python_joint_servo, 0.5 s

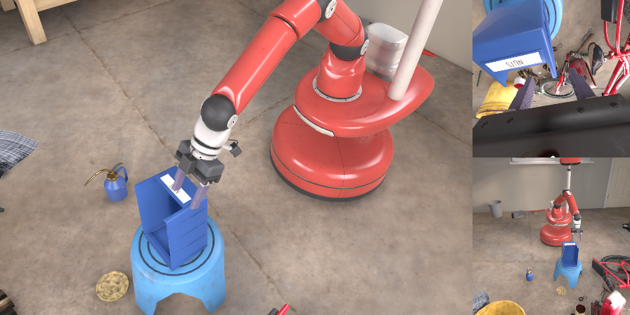R joints -13 45 -3 73 -4 36 13, 764 117 483, 44 0 -90, -1 100 -1, 61. Torso joints 139. Camera 1078 640 1252, -46 -51 -73, -77 64 3
arm.servo_j([-0.223, 0.788, -0.058, 1.280, -0.073, 0.623, 0.226])
arm.gripper.move(0.061)
torso.move(0.139)

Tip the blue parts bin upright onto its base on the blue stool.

arm.servo_j([-0.211, 0.910, -0.055, 1.151, -0.065, 0.631, 0.232])
arm.gripper.move(0.050)
